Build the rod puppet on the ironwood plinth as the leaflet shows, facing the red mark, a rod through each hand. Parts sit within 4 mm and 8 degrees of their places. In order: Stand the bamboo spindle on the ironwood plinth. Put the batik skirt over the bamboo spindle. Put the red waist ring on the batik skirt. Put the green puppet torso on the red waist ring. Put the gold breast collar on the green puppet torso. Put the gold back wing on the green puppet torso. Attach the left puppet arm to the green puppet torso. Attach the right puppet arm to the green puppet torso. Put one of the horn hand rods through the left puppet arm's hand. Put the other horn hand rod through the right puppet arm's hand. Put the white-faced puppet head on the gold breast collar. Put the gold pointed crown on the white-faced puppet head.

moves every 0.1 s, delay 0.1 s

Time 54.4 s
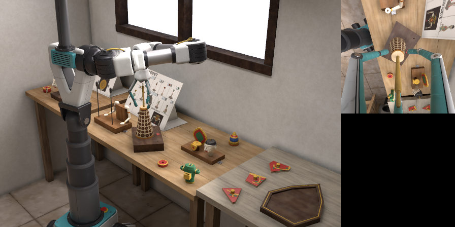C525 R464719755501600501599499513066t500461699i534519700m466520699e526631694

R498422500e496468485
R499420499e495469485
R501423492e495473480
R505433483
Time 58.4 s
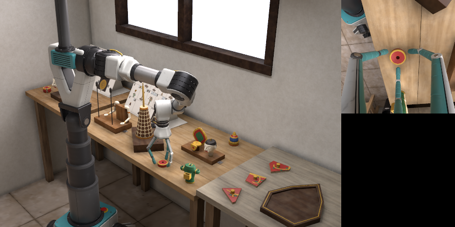C525 R490773694500600500599500513067t500460699i535520700m465520699e512646628

hold
hold
Rt500502500i497499500m502499500
Rt500504500i495498500m504497500
Rt500504500i496497500
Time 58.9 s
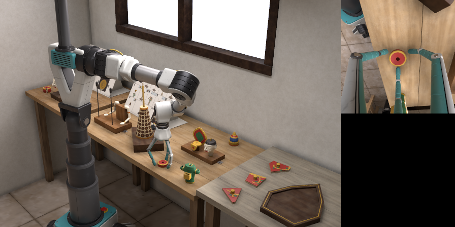C525 R490775694500600500599500513067t500460699i534520700m465520699e512646629

Rt500504500i496497500m504498500
Rt500504500i496497500m504498500
Rt500504500i495498500m504498500
Rt500504500i495498500m504498500
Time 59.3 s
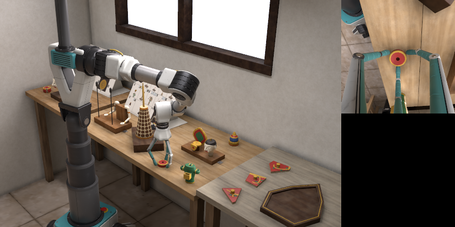C525 R490775694500600500599500513055t500466699i529516700m470517699e512646629

Rt500504500i495497500m504498500
Rt500499500i500499500m500500501
Rt500503499i495496498m505497499
Rt500508498i489494497m511494497
Rt500512498i485492496m515491496
Rt500511498m513492496
